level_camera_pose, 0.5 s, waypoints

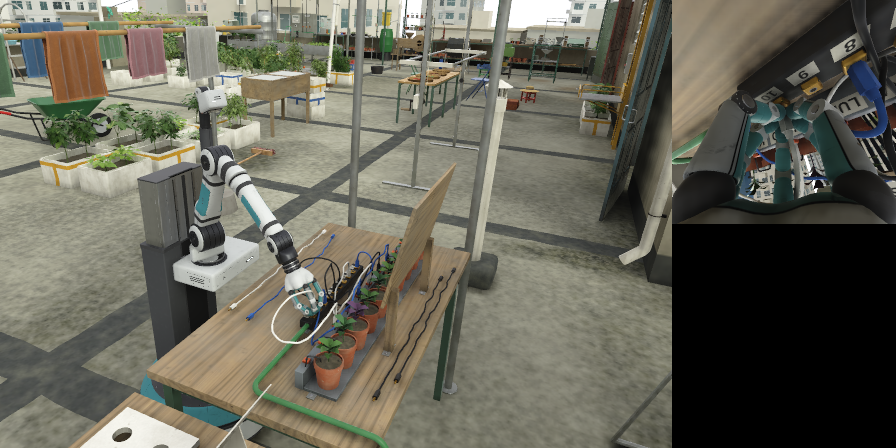R -51 928 1392, 45 83 -32, 76 -55 -35, 9, tips 0 -11 140, 12 0 145, 9 10 143, -9 10 143, -11 -2 144. Base. Camera 983, 1 40 92, 100 -3 0
R487732598545583468576445465009t500500500i500500500m500500500r500500500l500500500 B500500500

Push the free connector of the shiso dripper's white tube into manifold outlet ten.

R488738598545584468576446465030t500526479i455510449m475468459r525468458l544511450
